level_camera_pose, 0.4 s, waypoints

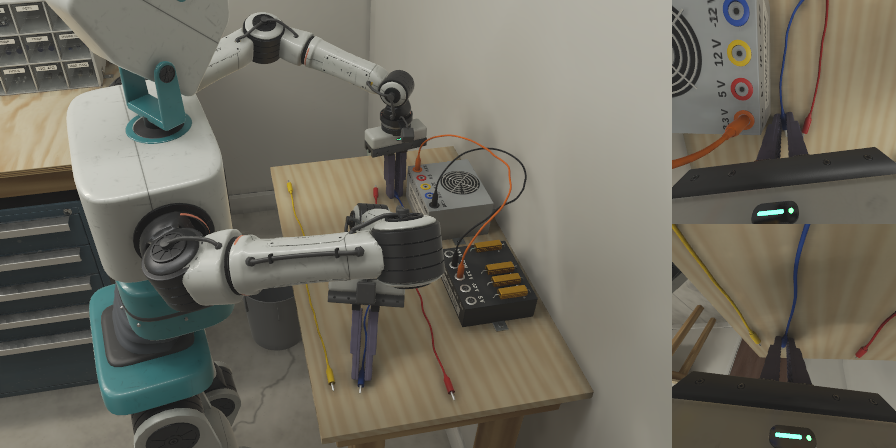R 34 937 707, -7 77 -64, 99 0 -11, 11. L 124 941 1220, 2 100 -5, -94 0 -35, 11. Base. Camera 954, -1 65 76, 100 1 0
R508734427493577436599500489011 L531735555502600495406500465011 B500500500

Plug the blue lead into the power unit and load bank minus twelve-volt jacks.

R508701429501591458594485471000 L530699553527593477414513451000
